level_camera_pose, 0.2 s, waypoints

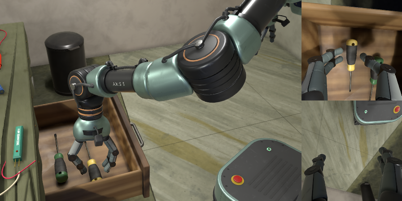R 459 613 1235, 0 100 0, -71 0 -70, 126, tips 0 -75 146, 12 74 147, -12 74 147. L -142 648 601, 0 98 -22, -95 -7 -32, 41, tips 0 29 144, 12 -29 146, -12 -29 146. Camera 693, 0 59 81, 100 0 0
R615653559500600500429500430126t500500500i500500500m500500500 L464662400500598478405493468041t500500500i500500500m500500500

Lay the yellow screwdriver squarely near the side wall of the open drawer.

L464667399500598478405493468038t500497501i500503501m500503501
